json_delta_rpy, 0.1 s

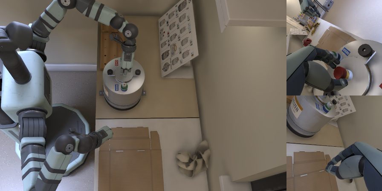R 360 -264 1048, 0 0 -100, 83 56 0, 0, tips 13 37 104, 14 46 105, 5 37 57, -8 35 50. L 486 55 1043, -1 1 -100, 20 98 1, 33, tips 11 -17 105, 21 -62 105, 6 -62 106, -8 -34 54. Base. Camera 372 -599 2264, 14 38 -91, 99 -14 9

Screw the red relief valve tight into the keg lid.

{"right": {"grip": 0.01}, "left": {"rotation": {"roll": -0.1, "pitch": -0.1, "yaw": 11.4}, "grip": 0.40}}
